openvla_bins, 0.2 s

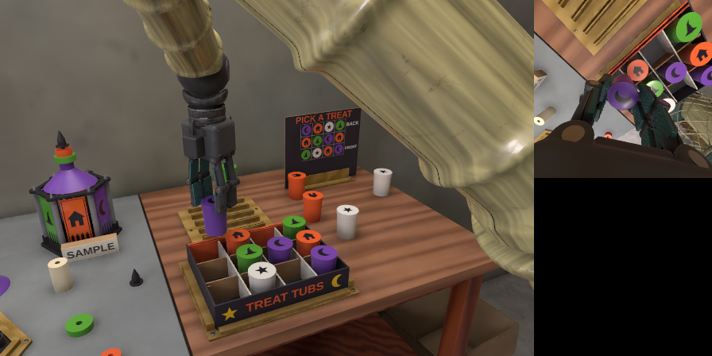R -99 35 766, 2 92 40, 82 21 -53, 47. Base. Camera 1302, -1 -92 -40

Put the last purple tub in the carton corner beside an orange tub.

117 138 124 128 154 139 93 128 128 128
